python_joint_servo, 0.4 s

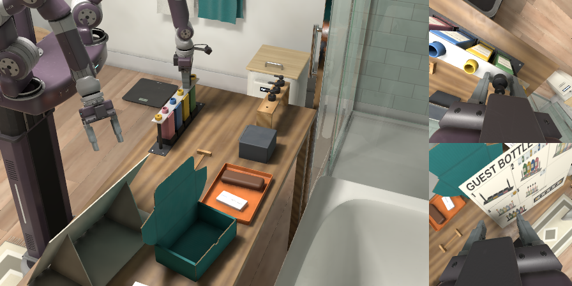R joints -13 -16 67 114 -110 25 156, 373 -197 1092, 45 -31 -84, -57 -82 -1, 69. L joints 35 36 32 100 0 10 165, 356 397 972, 1 0 -100, -34 94 0, 46. Torso joints 881. Base. Camera 1218 -1356 2145, -31 73 -60, 92 39 0
right.servo_j([-0.232, -0.287, 1.170, 1.993, -1.925, 0.438, 2.718])
right.gripper.move(0.069)
left.servo_j([0.604, 0.629, 0.558, 1.753, -0.002, 0.175, 2.885])
left.gripper.move(0.046)
torso.move(0.881)
base.move(0.000, 0.000, 0.000)

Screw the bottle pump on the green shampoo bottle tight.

right.servo_j([-0.233, -0.287, 1.170, 1.993, -1.925, 0.439, 2.718])
left.servo_j([0.604, 0.632, 0.556, 1.750, 0.004, 0.180, 2.880])
left.gripper.move(0.017)
base.move(0.000, 0.000, -0.001)
